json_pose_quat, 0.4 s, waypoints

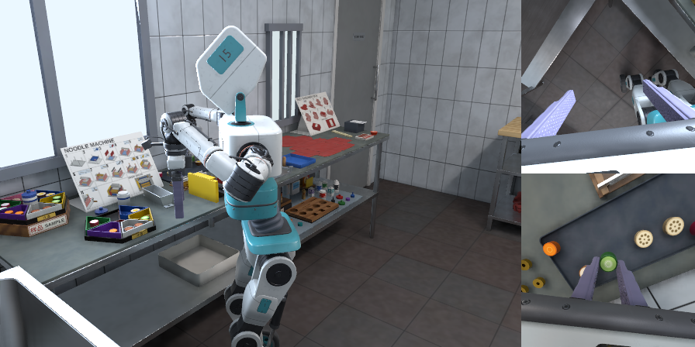R 261 -792 940, 0 0 -100, 99 11 0, 33. L 300 320 1106, 0 0 -100, 0 -100 0, 128. Base. Camera 250 1572 1626, -15 -93 -32, -99 16 0
{"right": {"position": [0.261, -0.792, 0.940], "rotation": [0.000, -0.665, -0.747, 0.000], "gripper": 0.033}, "left": {"position": [0.300, 0.320, 1.106], "rotation": [0.000, -1.000, 0.000, 0.000], "gripper": 0.128}, "base": [0.000, 0.000, 0.000]}

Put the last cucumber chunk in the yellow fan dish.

{"right": {"position": [0.264, -0.783, 0.959], "rotation": [0.001, -0.662, -0.750, 0.000]}}
